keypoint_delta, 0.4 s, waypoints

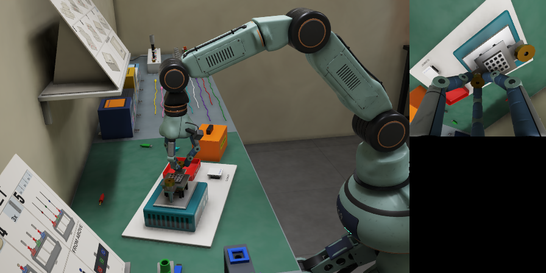R -90 525 965, 0 100 0, -98 0 -20, 20, tips 0 -18 146, 15 9 145, -16 9 146. Base. Camera 1469, -2 42 91, 100 4 0

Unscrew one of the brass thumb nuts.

R501499500471500515525500486t500518491i479487487m524487485 B500500500
